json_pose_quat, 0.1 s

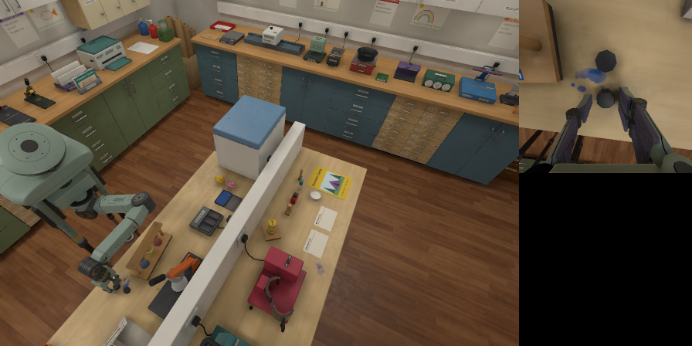R 606 -228 31, 0 0 -100, 19 -98 0, 43. Base. Camera 1416 -236 1384, -30 56 -77, 88 48 1
{"arm": {"position": [0.606, -0.228, 0.031], "rotation": [0.000, -0.995, -0.097, -0.002], "gripper": 0.043}, "base": [0.000, 0.000, 0.000]}

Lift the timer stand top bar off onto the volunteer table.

{"arm": {"position": [0.607, -0.227, 0.060], "rotation": [0.000, -0.999, -0.046, -0.002], "gripper": 0.066}}
